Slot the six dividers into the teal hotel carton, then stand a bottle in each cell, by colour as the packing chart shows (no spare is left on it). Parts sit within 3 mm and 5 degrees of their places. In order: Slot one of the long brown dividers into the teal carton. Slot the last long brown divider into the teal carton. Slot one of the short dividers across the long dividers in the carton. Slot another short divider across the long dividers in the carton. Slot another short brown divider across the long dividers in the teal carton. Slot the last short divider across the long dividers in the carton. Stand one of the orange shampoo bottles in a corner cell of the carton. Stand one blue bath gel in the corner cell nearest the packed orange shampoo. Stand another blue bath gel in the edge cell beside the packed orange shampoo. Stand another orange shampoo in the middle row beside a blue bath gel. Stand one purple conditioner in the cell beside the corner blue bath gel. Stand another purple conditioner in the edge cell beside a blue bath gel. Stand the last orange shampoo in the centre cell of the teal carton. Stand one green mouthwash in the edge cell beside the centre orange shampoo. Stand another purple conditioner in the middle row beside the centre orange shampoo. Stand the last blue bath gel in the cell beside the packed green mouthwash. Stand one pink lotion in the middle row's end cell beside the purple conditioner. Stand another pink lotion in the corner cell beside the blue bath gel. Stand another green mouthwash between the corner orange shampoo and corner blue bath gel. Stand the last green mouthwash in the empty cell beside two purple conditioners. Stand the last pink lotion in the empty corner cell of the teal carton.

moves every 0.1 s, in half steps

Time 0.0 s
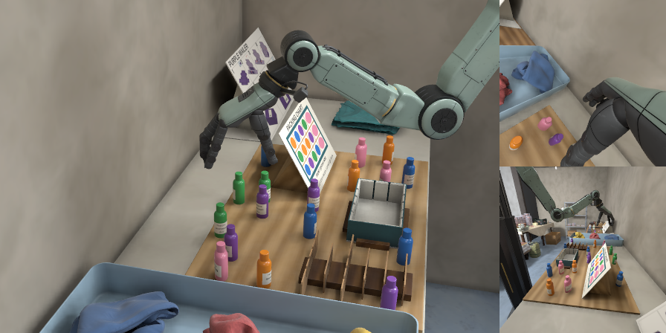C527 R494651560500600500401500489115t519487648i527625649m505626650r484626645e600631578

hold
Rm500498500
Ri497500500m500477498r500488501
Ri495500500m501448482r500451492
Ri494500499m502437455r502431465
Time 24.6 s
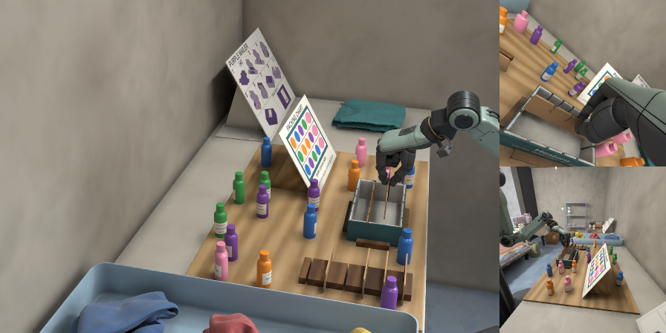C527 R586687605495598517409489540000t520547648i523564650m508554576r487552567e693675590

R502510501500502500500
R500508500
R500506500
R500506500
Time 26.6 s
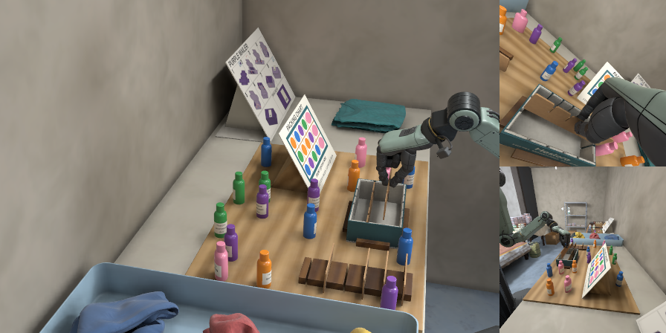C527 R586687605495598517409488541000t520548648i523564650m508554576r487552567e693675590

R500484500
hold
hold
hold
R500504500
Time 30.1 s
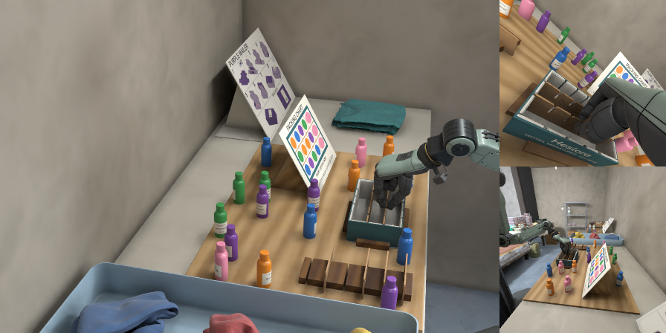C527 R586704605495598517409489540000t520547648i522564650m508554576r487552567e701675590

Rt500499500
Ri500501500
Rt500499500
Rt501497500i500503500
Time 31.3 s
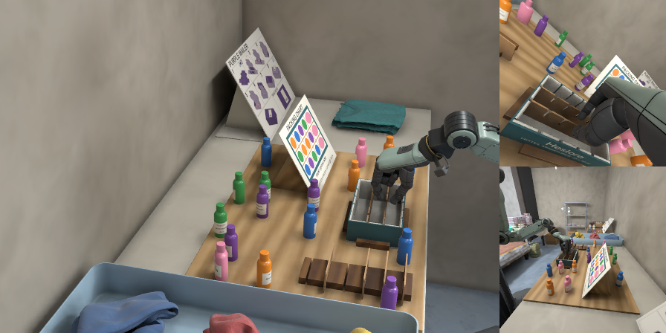C527 R586698605495598517409489540004t520539649i521573650m508553587r487549579e701670590

R500452500m499500502e498458499
R500458500m499500502e500460500
R500470500e504460501
R500486500m500500501
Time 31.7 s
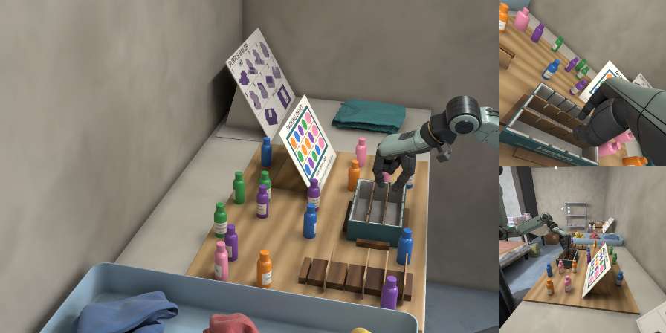C527 R586689605495598517409489540004t520539649i521573650m507553589r487548579e701661590

hold
hold
hold
hold
R491502487
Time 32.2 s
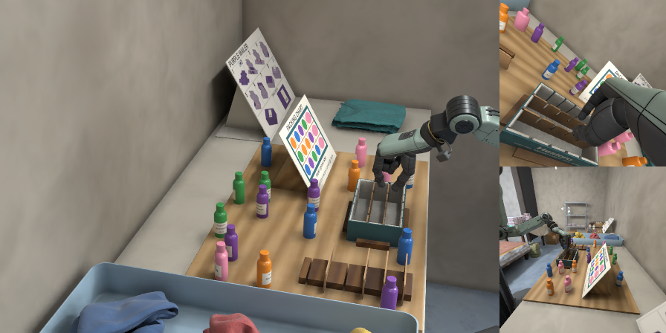C527 R586690605495598517409489540004t520539649i521573650m508552590r487548579e701660590

R479504471
R464506452500498500500
R452510436
R445512424
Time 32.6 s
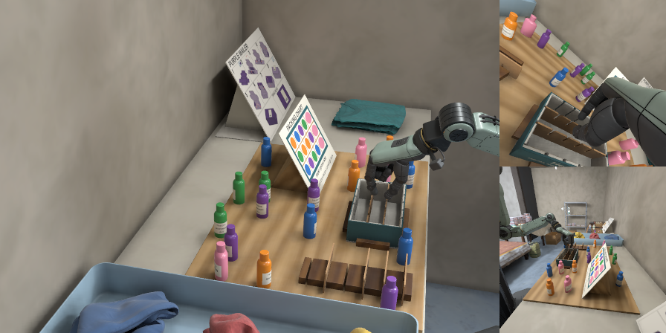C527 R579691595495598517409489539004t520539649i521573650m508552590r487548579e693661590

R442512419
R440512418
R440512418
R440510420
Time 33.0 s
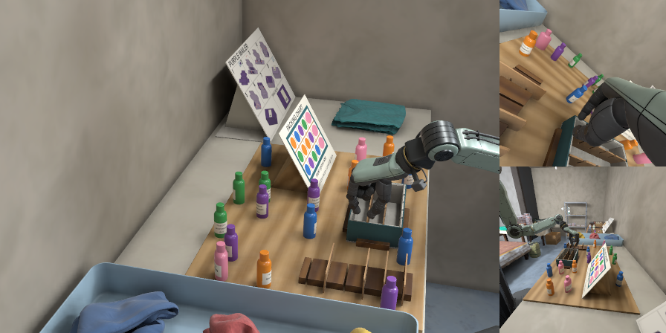C527 R565694577495598517409489539004t520539649i521573650m508553590r487548579e677660585

R440510420498498499500
R440512418
R442512419
R445510424499498502500
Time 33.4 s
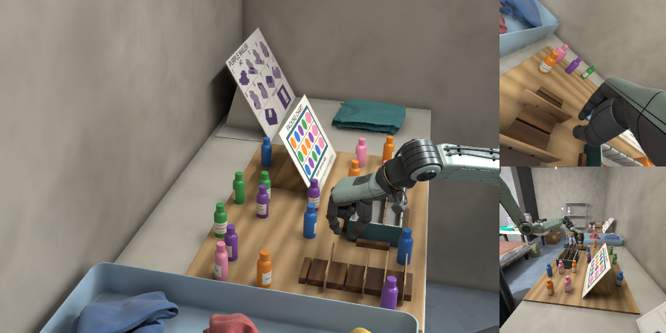C527 R552697559496598517408489539004t520539649i521573650m508553590r487548579e662655577

R450508434
R464506450
R476504468
R489502487
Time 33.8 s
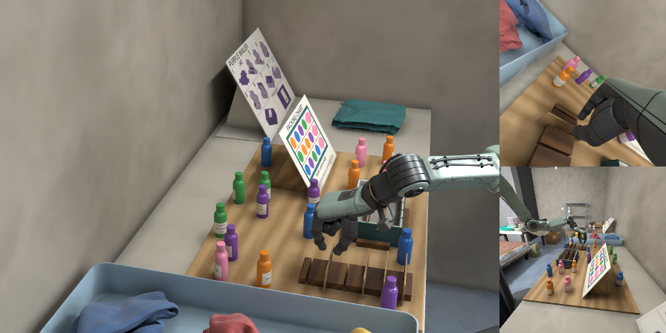C527 R544698547495598517408489538004t520539649i521573650m508553590r487548579e652651570

R499500498
hold
hold
R502516501498500499500
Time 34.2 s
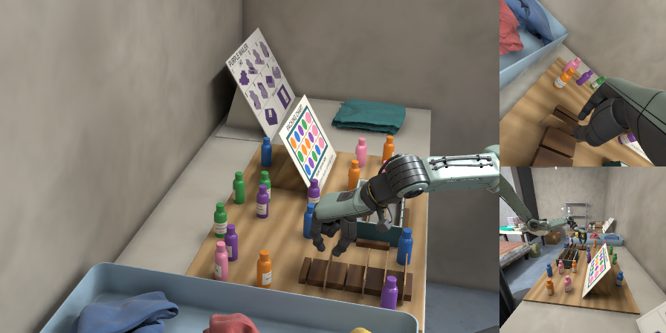C527 R543698547495598517408489538004t520539649i521573650m508553590r487548579e652651570

R504532499
R502534499
R501530498t500503500i500498500
R500518500t500506500i500495500
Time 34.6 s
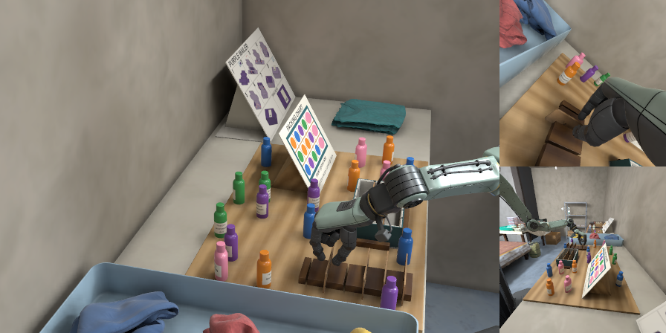C527 R544705547495599516408489538003t520540649i521573650m508553590r487548579e653651570

Rt500506500
Rt500506500i501494500
Rt500506500i501494500
Ri501494500
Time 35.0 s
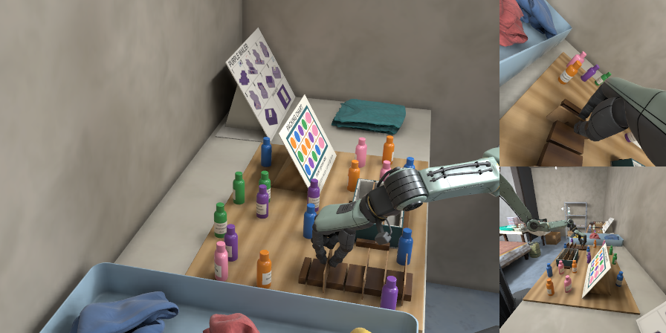C527 R544706547495599516408489538000t520547649i522567651m508553590r487548579e653651570

Rt500504498i500496498
Rt500508496i501492496m500500497r500500498
Rt501513495i502488495m500500496r500500496
Rm500500496
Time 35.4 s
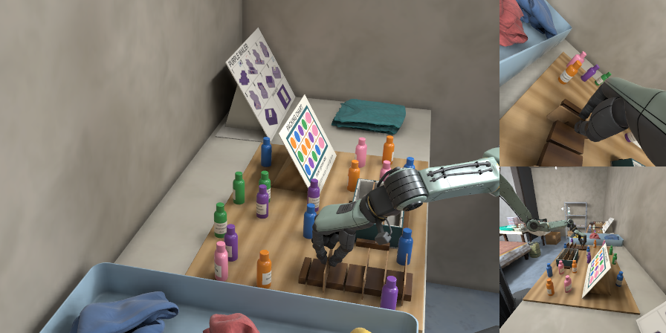C527 R544706547495599516408489538000t520548648i522565650m508553587r487549577e653651570

R500496500m500500496r500500497
R500484500m500500496r500500497
R502468501m500500496r500500497
R503448503500498500500m501500496r500501497
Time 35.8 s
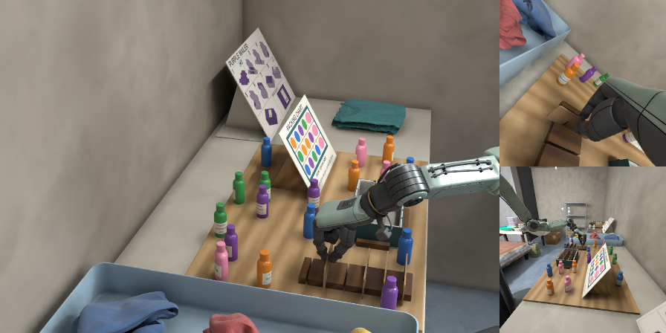C527 R544702547495599516408489538000t520549648i522565650m508553582r487549573e653651570

R505436510500492500500m501500496r500501497
R516438530500480500500
R529448552500468500500m500501497r500501497
R537464567500458500500
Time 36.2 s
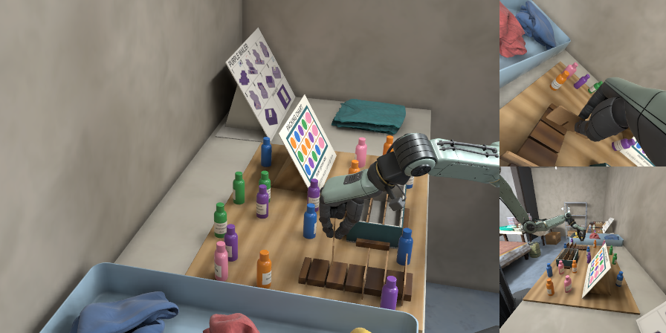C527 R547690553493599515404489524000t520549648i522565650m509553577r487550570e659654576

R542478572500452500500
R541488574500450500500r500502499
R540496572500452500500
R538500569501454498500
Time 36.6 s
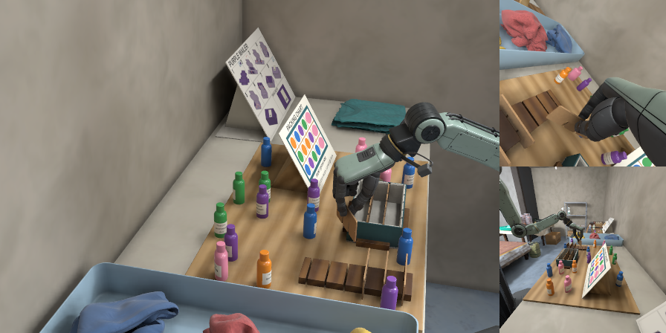C527 R556686569487599511401489488000t520549648i522565650m509554576r487552568e673659586

R537500567501454498500
R535500566500454500500
R537502569500456500500
R538500569500454500500
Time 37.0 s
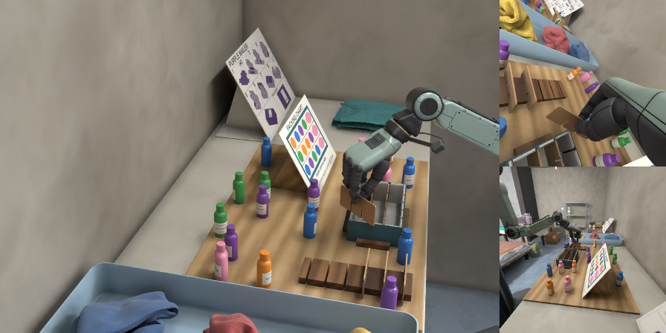C527 R564686583484599506411489455000t520549648i522565650m509554576r487552567e679660591

R540500572500450500500
R542500579501446498500
R543502581501446498500
R543502583501444498500
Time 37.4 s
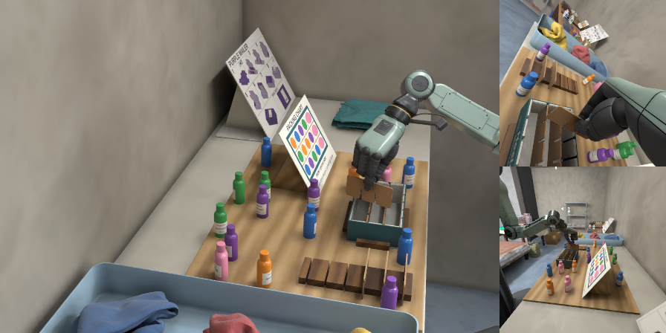C527 R574686600482598499436488424000t520549648i522565650m509554576r487552567e676659596

R542504579501450496500
R538504571501464496500
R531508559501476496500
R521510541503488497500
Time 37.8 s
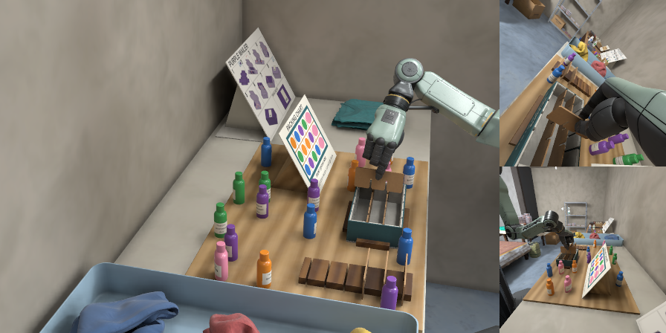C527 R582687615482598494460487409000t520549648i522565650m509554576r487552567e669657604

R512508522
hold
R502500501
hold
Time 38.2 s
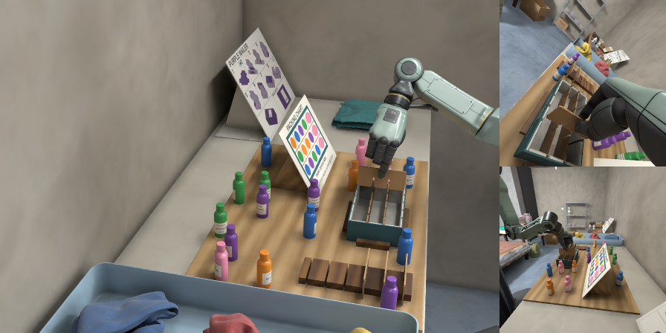C527 R584688618484599495461489408000t520549648i522565650m509554576r487552567e669657605

hold
R500502500
R499506502498500499500
R501508502498498499500
R501508502
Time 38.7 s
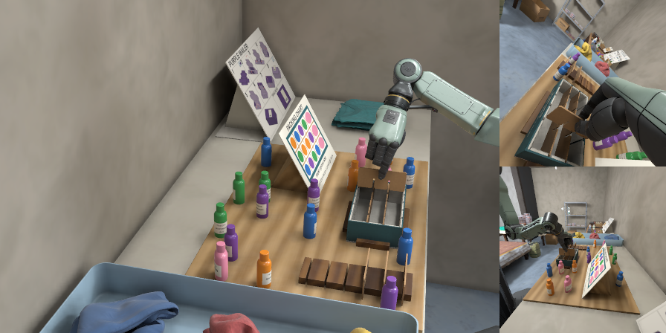C527 R584689618484599494462488408000t520549648i522565650m509554576r487552567e669657605

R502508501
R502506501t502511496m500500499
R500506500
R500506500
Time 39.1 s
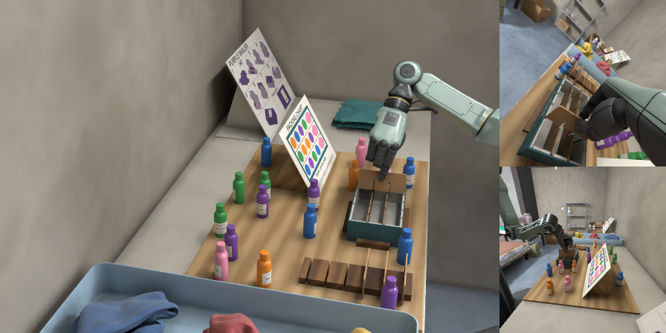C527 R584690619484599494462488408000t520548648i522565650m509554576r487552567e669657605

R500508500
R500508500
R500508500
R500510500
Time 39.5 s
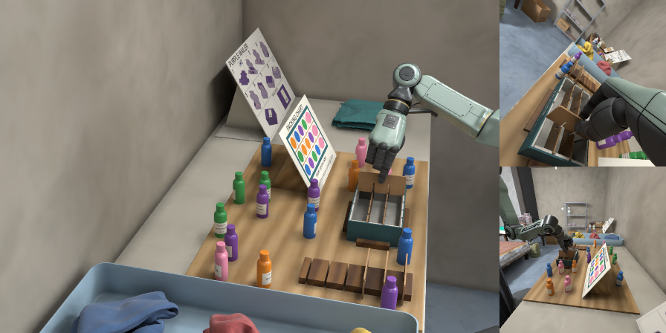C527 R584692619484599494462488408000t520548648i522565650m509554575r487552567e670657605

R500510500
R500508500
R500506500
R501504498
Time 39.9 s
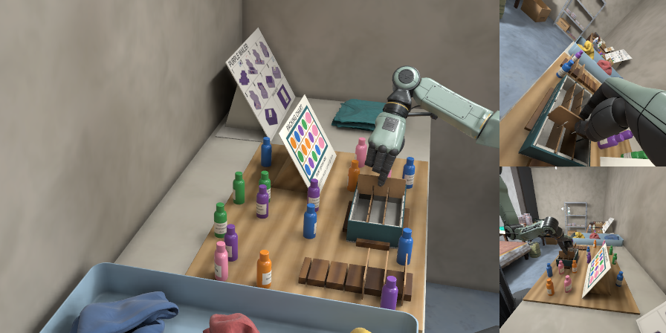C527 R584694619484599494462488408000t520548648i522565650m509554575r487552567e670657605

hold
R500500500
hold
R500510500
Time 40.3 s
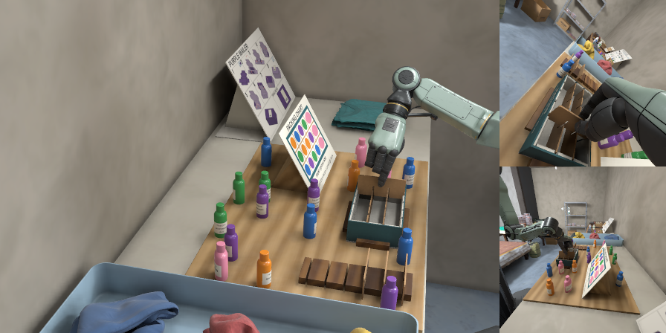C527 R584694618484599494462488408000t520548648i522565650m509554575r487552567e670657605

R500528500
R500538500
R500538500
R500532500
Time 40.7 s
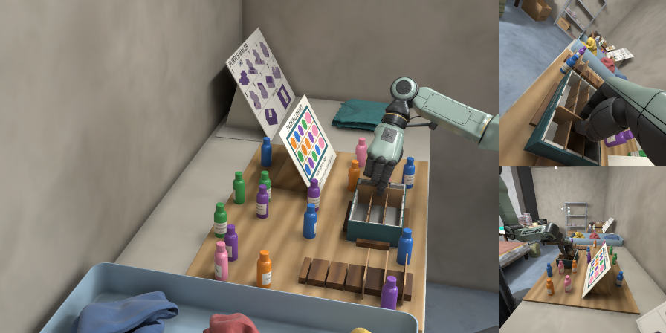C527 R584702618484599494462488408000t520548648i522565650m509554575r487552567e671658604

R502522499
R500514500t501506498i501494498
R500510500t501500500i500499500
Rt500499500i500501500
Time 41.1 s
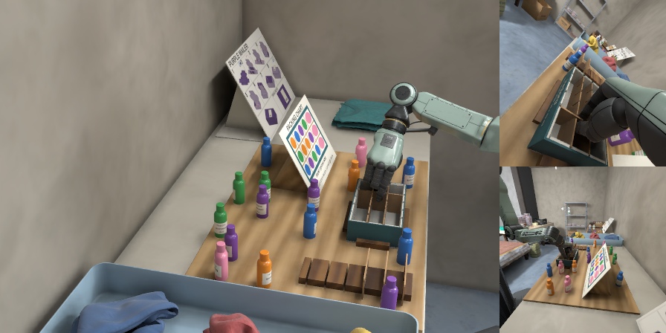C527 R584705618484599494462488408000t520547649i522566651m509554575r487552567e671658604

hold
Rt500499500i500501500
Ri500501500
Rt500495500i499505500m500500501r500500501
Rt500493500i499506500m500500502r500498505
Rm500499509r500499506
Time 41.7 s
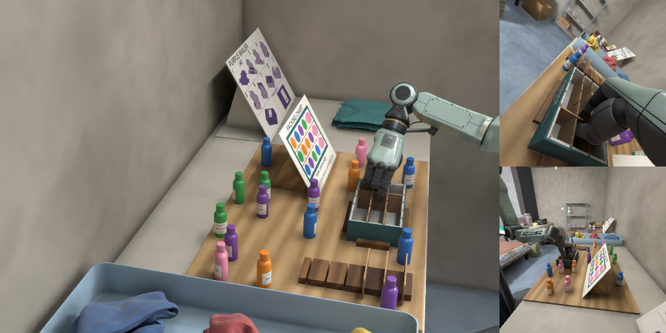C527 R584705618484599494462488408001t519542649i521571650m509554577r487551569e671658604

Rt500497500m500499506r500499506
R500492500m499499508r500499506
R500476500m499500506r500498505
R499462496m500500505r500498504
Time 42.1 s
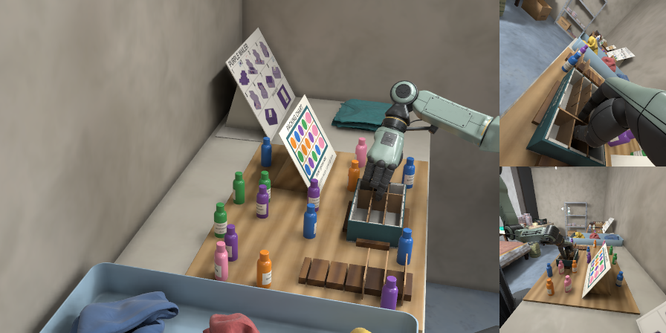C527 R584703618484599494462488408004t519539649i521573650m508552587r487549578e671658604

R498456487498502499500
R492462469498510499500m500500501
R484476446498524499500
R482488426497536497500
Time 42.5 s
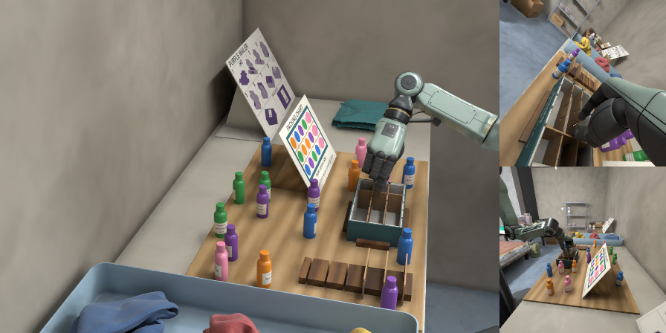C527 R582695612484599495454488412004t520539649i521573650m508552589r487548580e673659601

R480494417495548496500m500500501
R480498417494554498500
R479502419496556499500
R480502424496552499500
